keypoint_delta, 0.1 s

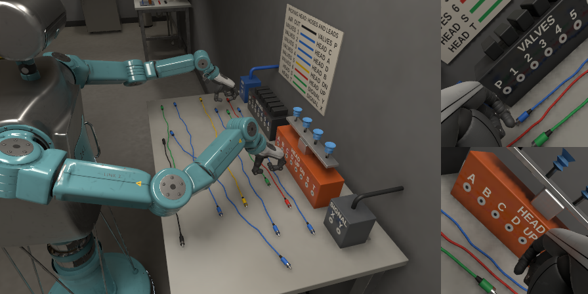R 157 658 740, -1 100 0, 97 1 25, 19, tips 17 21 107, 17 67 108, 6 44 74. L 28 658 1224, -1 100 -1, -97 -1 -26, 19, tips 17 -21 107, 17 -67 108, 6 -43 74. Base. Camera 716, 0 60 80, 100 0 0

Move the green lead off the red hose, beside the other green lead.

R506503504512501503494500498t501507499i500497500m500500500 L508502502510501504492501500t501493499i500503500m500500501 B500500500
